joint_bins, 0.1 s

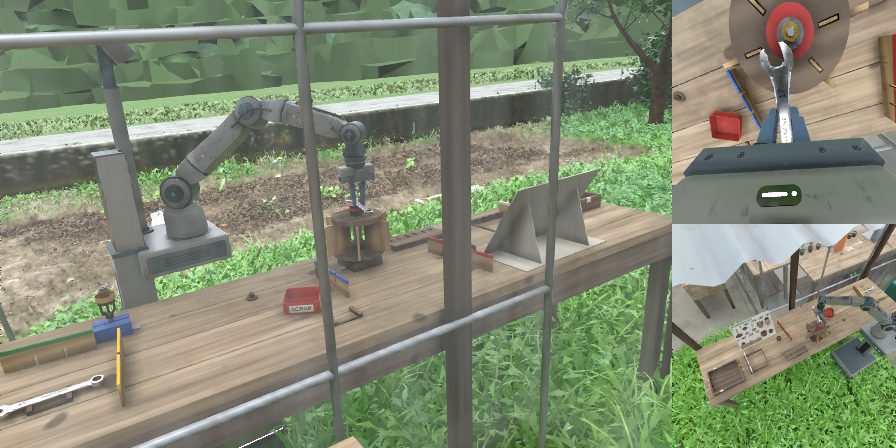R joints 33 45 -18 67 13 70 56, 526 -426 1056, 0 0 -100, 96 -28 0, 18. Torso joints 571. Base. Camera -302 -1749 1464, 47 84 -29, 86 -51 -9

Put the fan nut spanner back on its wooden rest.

139 130 134 131 124 123 96 0 128 128 128 128
